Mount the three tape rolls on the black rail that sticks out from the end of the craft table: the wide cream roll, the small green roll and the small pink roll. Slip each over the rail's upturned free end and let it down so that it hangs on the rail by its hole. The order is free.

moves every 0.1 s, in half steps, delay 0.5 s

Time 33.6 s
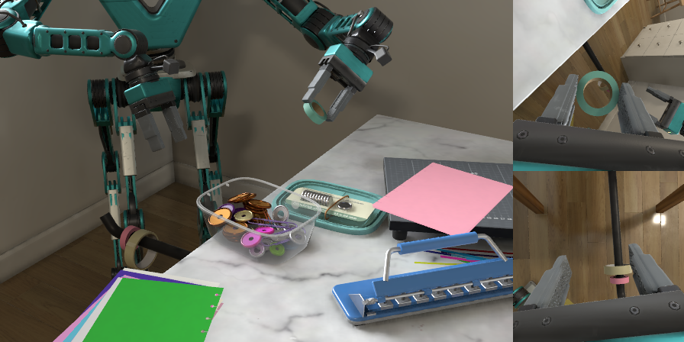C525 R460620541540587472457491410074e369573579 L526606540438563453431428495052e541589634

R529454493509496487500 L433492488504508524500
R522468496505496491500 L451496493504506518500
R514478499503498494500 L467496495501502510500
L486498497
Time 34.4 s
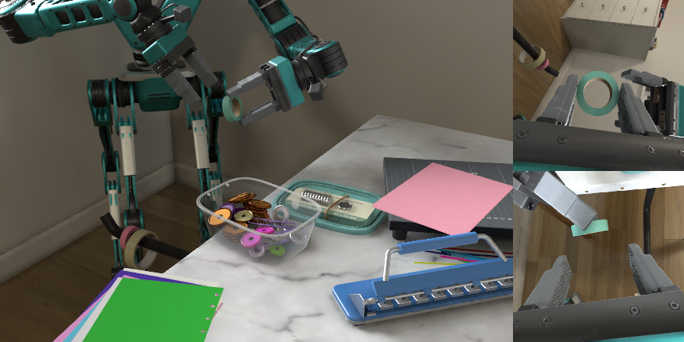C525 R477595538560579490465515408074e379566576 L490602534412534467465406496052e526594624

R520522494
R533536493
R537538492
R535534493
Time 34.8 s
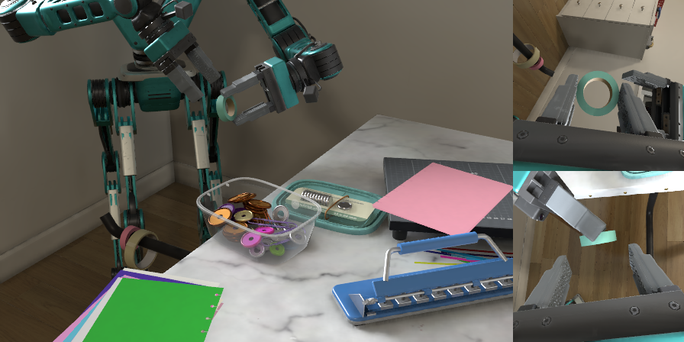C525 R478593538562578490465516408074e380566576 L488602533411533467466406497052e525594624

R529530493
R522522496
R510510499
hold
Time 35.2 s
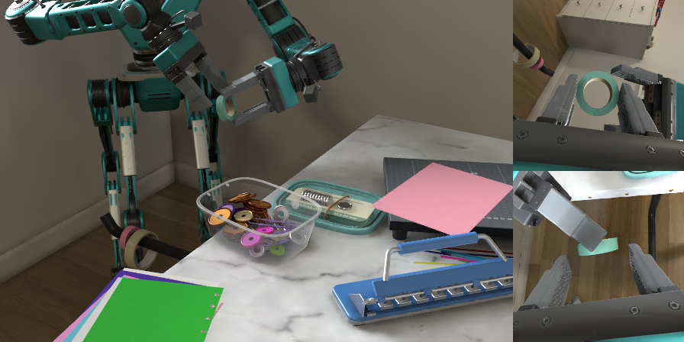C525 R483599536561578491465516408074e384567576 L488602533412533467466406496052e525594624

hold
R500500498500500500460
R500500498500500500460
R500498500500500500460
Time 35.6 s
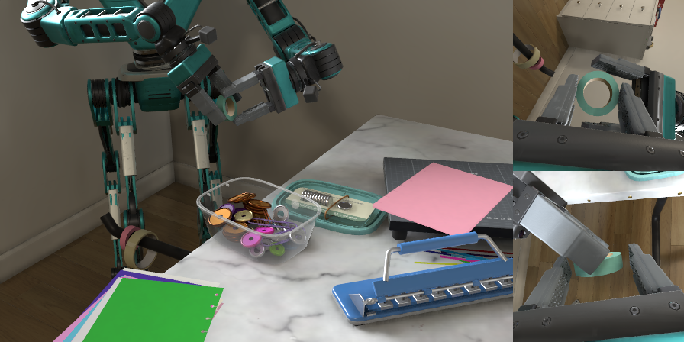C525 R488604535562578490465516408074e391569578 L488602533412533467466406497052e525594624

hold
R500500500500500500460
R500500500500500500460
R500500500500500500490
R500500500500500500490
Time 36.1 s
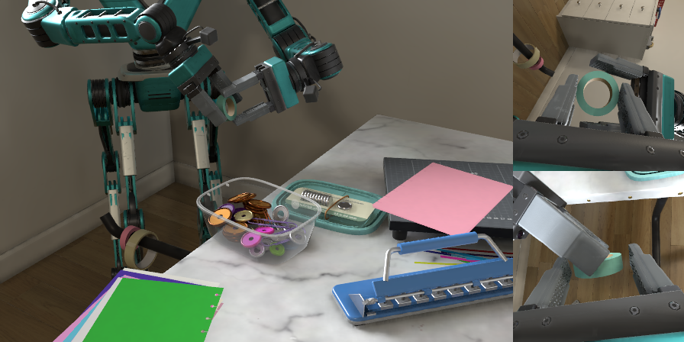C525 R488605535562578490465516408074e392569578 L488602533412533467466406497052e525594624

R500500500500500500490
hold
hold
hold
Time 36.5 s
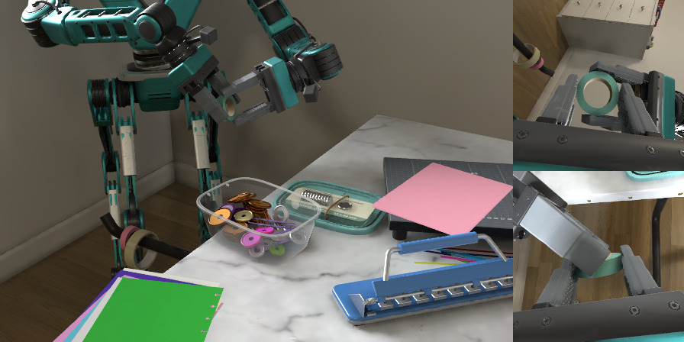C525 R488604535562578490465516408054e391569578 L488602533412533467466406497052e525594624

hold
L500500500500502500522
hold
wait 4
R492504503 L508496503
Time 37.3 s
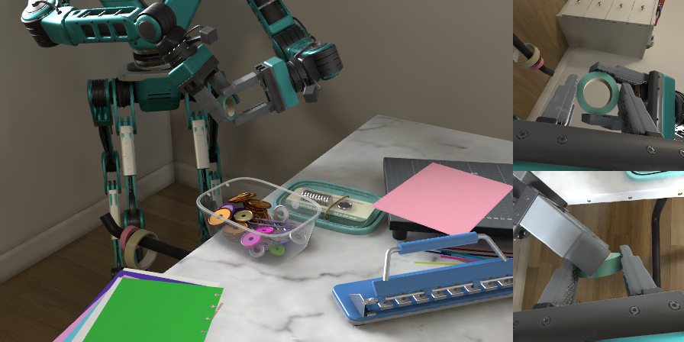C525 R489604535562578490465516408053e391569578 L488602533411533468466406497052e525594623

R473512511500500502500 L527490510
R451524517499500508500 L548484518500498496500
R437536518498498518500 L562480522499496488500
R433548514499496528500 L566480522498494480500
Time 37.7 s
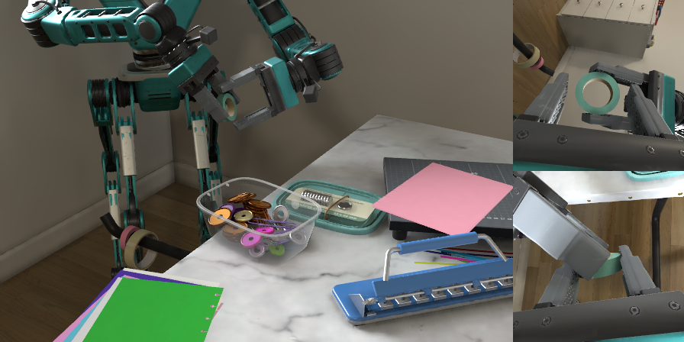C525 R488604535562578490465516408052e391569578 L488602533411533468466406497074e525594623

R431554513499496534500 L560486518497492472500
R431554511499498536500 L549490513497490468500e532488521
R430554509498498538500 L543492512497490466500e528488517
R430552509498498538500 L541494510497492466500e528486517
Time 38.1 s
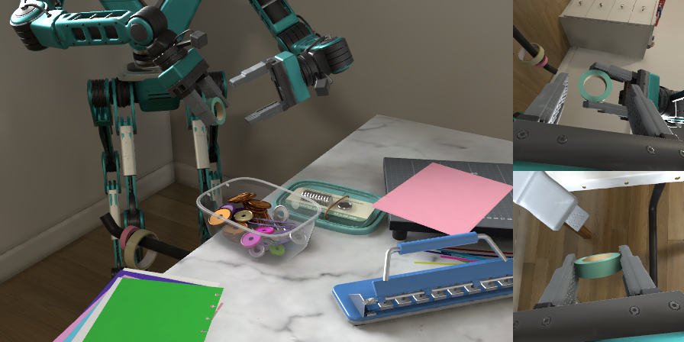C525 R481608538558581490465513407052e385570578 L495599536412535467464407497074e528593625

R431552511497498536500 L539494510497492470500e526486516
R430552509497496536500 L533494509500492474500
R430550509498496538500 L523496506500494480500
R430550509498498538500 L514496503499498488500
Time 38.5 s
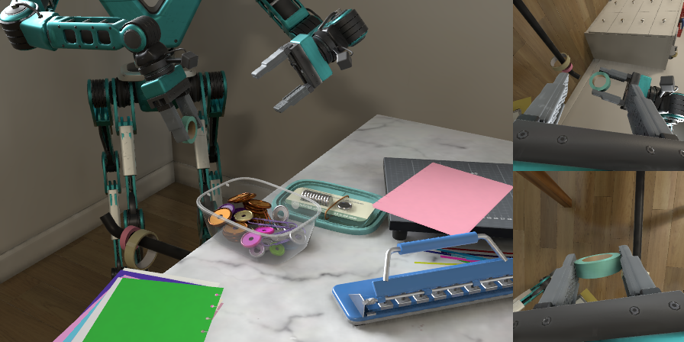C525 R466620540536593490465503407052e379570577 L508596540424552460445417496074e537590630

R430550509497498536500 L508498501
R431550511497498536500 L502500502500500498500
R431548511498498538500
R430548509498496538500
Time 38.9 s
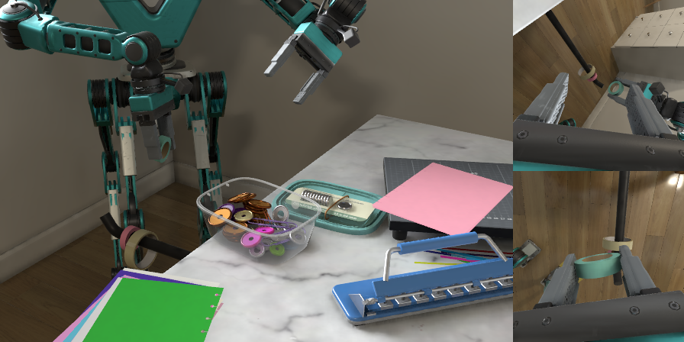C525 R450631542509599488468492406052e378570577 L515595542440566456429430493074e542587634

R430548509497496536500
R433546510497498536500
R434544508497498536500
R438542508499498532500
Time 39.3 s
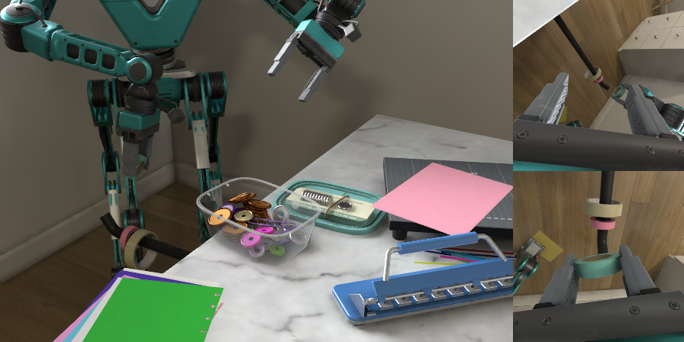C525 R435642544481597486473481406052e378571577 L517595542443569455426433493074e543586635

R452540506499498528500
R468538501498498522500
R490536497499498512500
R502528496
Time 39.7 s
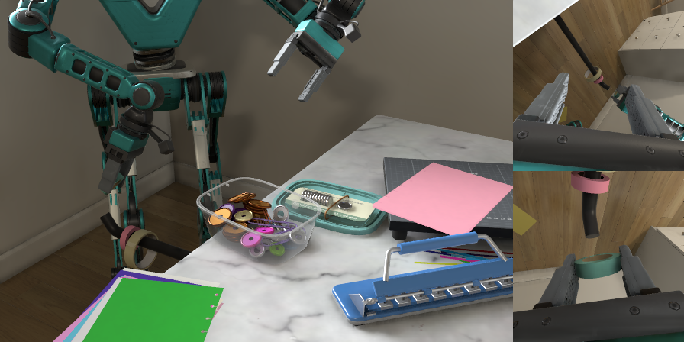C525 R420653546455588484482473405052e380575579 L517595542443569455426433492074e543586635

hold
hold
R500500500
hold
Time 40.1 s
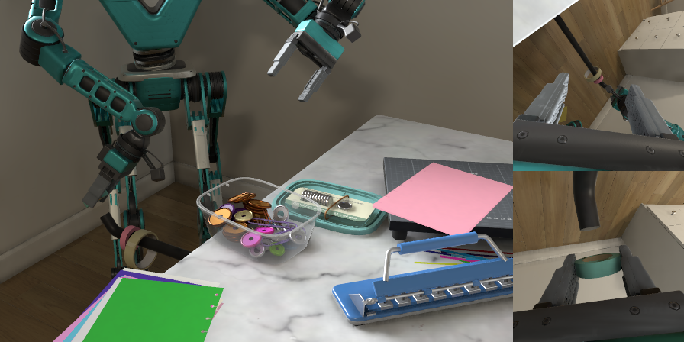C525 R411661547439577482489469405052e385580581 L517595542443569455426433492074e543586635

R502506498
R509518493500500502500
R517528490
R523530488
R521530488498500498500
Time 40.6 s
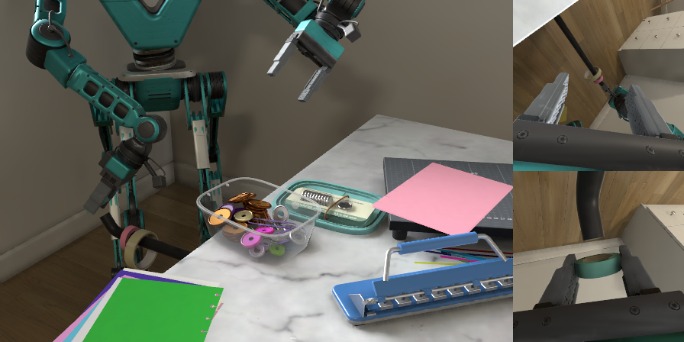C525 R411664547439577482489469405052e388582583 L517595542443569455426433493074e543586635

R521530488496500496500
R519530488495500490500
R517522490490500483500
R513516491484500475500
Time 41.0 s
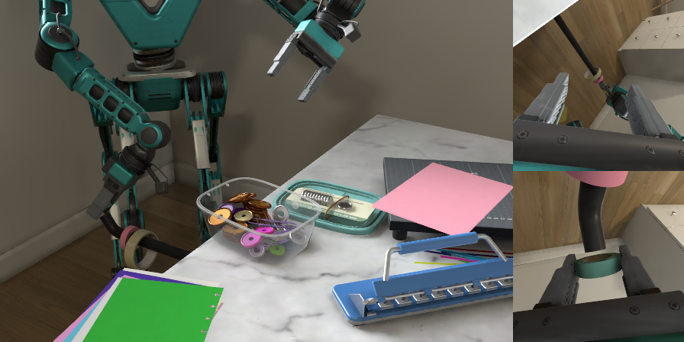C525 R413668545438577482489469405052e394584585 L517595542443569455426433492074e543586635

R509510493481500472500
R508508495483500471500
R508506495483500471500
R507506493483500471500
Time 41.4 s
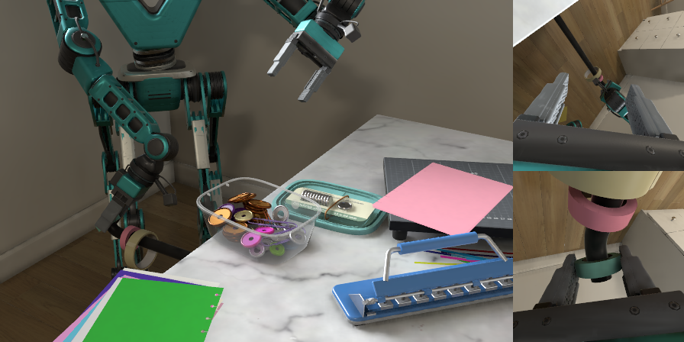C525 R418675543442579480487467406052e401588590 L517595542443569455426433493074e543586635

R509506493483500471500
R510504495483500471500
R510504495483498471500
R509504493483498471500
